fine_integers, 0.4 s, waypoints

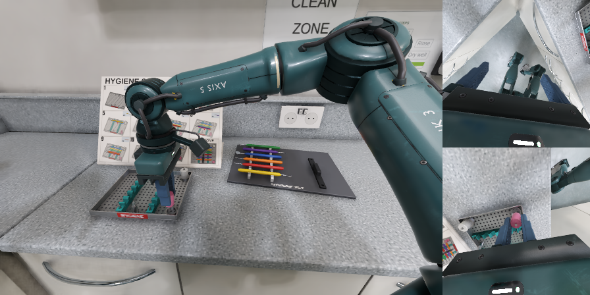R 437 -19 942, 0 0 -100, -92 39 0, 21. L 299 245 1045, 1 0 -100, 30 -96 0, 110. Base. Head -19 28. Camera 115 -30 1218, 83 -29 -47, -33 -94 0
43661,-1941,94159,-17327,26195,53,2075,29916,24547,104488,-31058,-4695,-85,11000,0,0,0,-3379,4856

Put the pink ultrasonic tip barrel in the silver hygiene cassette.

43633,-2012,92144,-17327,26202,47,0,29913,24570,104474,-31060,-4696,-85,11000,5,-5,-2,-3374,4856
